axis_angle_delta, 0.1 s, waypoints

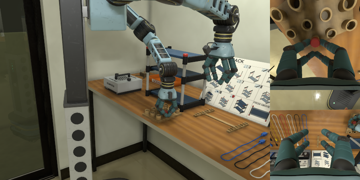R 403 -361 1061, 0 0 -100, -36 93 0, 32, tips 19 -24 131, 19 24 131, -19 24 131, -19 -24 131. L 313 -98 818, 1 0 -100, 100 -2 1, 19, tips 19 18 130, 19 -17 131, -19 -6 127, -19 5 127. Base. Camera -92 -1131 1297, 22 92 -31, 97 -23 1

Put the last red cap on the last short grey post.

right position: 0.1 0.0 0.0; rotation: -0.41 0.14 -0.90 0.8; index: 0.0 0.0 0.0; middle: 0.0 0.0 0.0; ring: 0.0 -0.1 0.0
left position: 0.0 0.0 0.7; gripper: 0.3; thumb: 0.0 -2.7 -1.3; index: 0.0 4.1 -2.7; middle: 0.0 2.9 -2.2; ring: 0.0 -2.8 -2.2
base: 0.0 0.0 0.0
